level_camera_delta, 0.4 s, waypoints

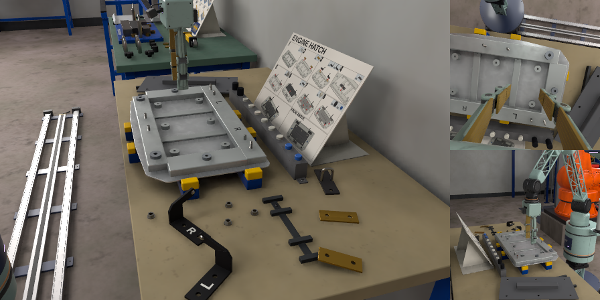R -144 399 1202, 0 100 0, -29 -1 96, 82. Camera 558, 0 48 88, 100 0 0

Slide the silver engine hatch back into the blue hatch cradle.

R472535596503501501500
